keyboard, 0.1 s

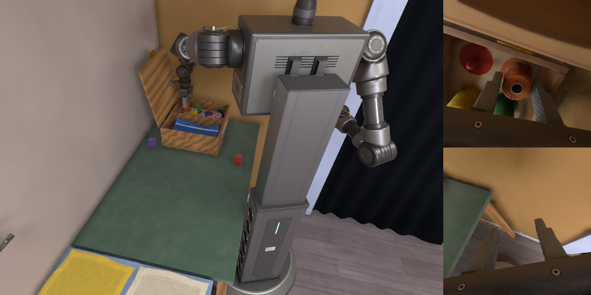R 452 781 1185, -24 72 66, 93 -2 36, 50. L -163 861 1377, 0 100 0, 10 0 100, 42. Base. Camera 969, 4 65 76, 100 -6 0

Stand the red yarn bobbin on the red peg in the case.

L> r6
